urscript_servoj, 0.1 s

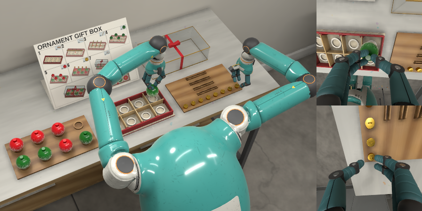R joints 129 124 -105 114 100 -83 16, 373 -502 50, 2 0 -100, 100 -1 2, 23, tips 0 -21 145, 12 20 146, -12 19 146. L joints 132 23 -75 74 -78 97 -10, 483 -103 116, 0 4 -100, 0 -100 -4, 4, tips 0 11 145, 12 -9 146, -12 -10 146. Torso joints 361. Base. Camera -585 524 1543, 53 -33 -79, -47 -88 5
servoj([2.2559, 2.1626, -1.8299, 1.9918, 1.7407, -1.4492, 0.2711]) # right
rq_move(209) # right
set_thumb([0.000, -0.021, 0.145]) # right
set_index([0.012, 0.020, 0.146]) # right
set_middle([-0.012, 0.019, 0.146]) # right
servoj([2.2991, 0.4075, -1.3117, 1.2839, -1.3616, 1.6905, -0.1818]) # left
rq_move(247) # left
set_thumb([0.000, 0.011, 0.145]) # left
set_index([0.012, -0.009, 0.146]) # left
set_middle([-0.012, -0.010, 0.146]) # left
set_torso([0.361])
set_base([0.000, 0.000, 0.0000])

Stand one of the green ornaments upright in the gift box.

servoj([2.2559, 2.1632, -1.8302, 1.9914, 1.7415, -1.4485, 0.2699]) # right
set_middle([-0.012, 0.020, 0.147]) # right
servoj([2.2975, 0.3914, -1.3137, 1.2722, -1.3691, 1.6809, -0.1802]) # left
rq_move(255) # left
set_thumb([0.000, 0.003, 0.142]) # left
set_index([0.012, -0.003, 0.144]) # left
set_middle([-0.012, -0.002, 0.143]) # left
